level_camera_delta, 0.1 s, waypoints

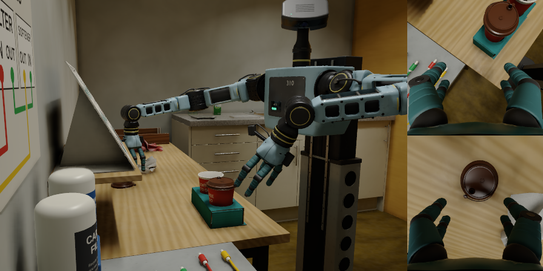R -295 339 1394, 0 100 0, -67 0 74, 98, tips 19 -57 131, 19 57 131, -19 57 132, -19 -57 131. L 136 252 874, -40 86 30, 60 0 80, 99, tips 18 58 131, 19 -58 131, -19 -58 131, -19 58 131. Base. Camera 415, 0 15 99, 100 -1 0

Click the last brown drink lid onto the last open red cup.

R499501500500500500501t500499500m500501500r500499500 L499500500500500500501t500501500i500499500m500500500r500500500 B498456542
